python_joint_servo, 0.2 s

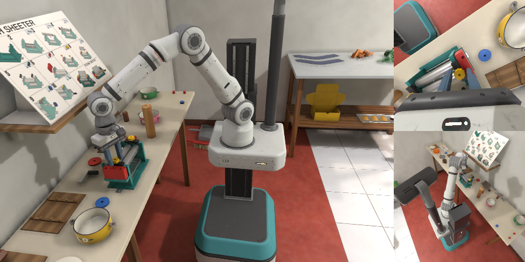R joints 49 28 92 0 61 -115, 429 -417 132, 0 1 -100, 92 -40 -1, 35. Torso joints 399. Base. Camera 1151 75 713, -84 -20 -51, -20 98 -6
arm.servo_j([0.847, 0.481, 1.608, 0.000, 1.060, -2.010])
arm.gripper.move(0.035)
torso.move(0.399)
base.move(0.000, 0.000, 0.000)

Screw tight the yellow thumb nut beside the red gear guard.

arm.servo_j([0.848, 0.481, 1.608, 0.001, 1.060, -2.012])
arm.gripper.move(0.019)
